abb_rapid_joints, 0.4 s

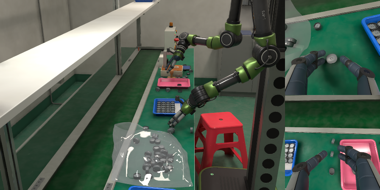R joints 38 -3 92 48 -99 36, 469 -352 152, 52 7 -85, 14 -99 0, 26, tips 0 -22 145, 12 21 147, -12 21 147. L joints 7 -21 82 55 -52 24, 398 181 25, 65 3 -76, -16 -97 -17, 36, tips 0 27 146, 12 -26 147, -12 -26 147. Torso joints 776. Base. Camera 304 1668 749, 16 -92 -36, -99 -16 -2
T_ROB_R: MoveAbsJ [37.8,-3.5,91.5,48.3,-99.1,35.6], vmax, fine, tool0;
T_ROB_R: g_MoveTo 25.9;
T_ROB_R: Set_thumb [0.0,-22.1,145.2];
T_ROB_R: Set_index [11.5,20.8,146.6];
T_ROB_R: Set_middle [-11.5,20.8,146.6];
T_ROB_L: MoveAbsJ [7.0,-20.8,82.3,54.6,-52.3,24.4], vmax, fine, tool0;
T_ROB_L: g_MoveTo 36.3;
T_ROB_L: Set_thumb [0.0,27.4,145.7];
T_ROB_L: Set_index [11.5,-25.7,146.7];
T_ROB_L: Set_middle [-11.5,-26.4,146.8];
Set_torso [776.2];
Set_base [0.0,0.0,0.0];

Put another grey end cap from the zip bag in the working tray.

T_ROB_R: MoveAbsJ [37.7,-3.5,91.5,48.3,-99.1,35.6], vmax, fine, tool0;
T_ROB_R: g_MoveTo 26.5;
T_ROB_R: Set_thumb [0.0,-22.4,145.3];
T_ROB_R: Set_index [11.5,20.5,146.2];
T_ROB_R: Set_middle [-11.5,20.5,146.2];
T_ROB_L: MoveAbsJ [7.2,-20.1,81.1,54.5,-52.5,24.1], vmax, fine, tool0;
T_ROB_L: g_MoveTo 30.9;
T_ROB_L: Set_thumb [0.0,22.3,145.7];
T_ROB_L: Set_index [11.5,-21.7,146.7];
T_ROB_L: Set_middle [-11.5,-21.4,146.8];
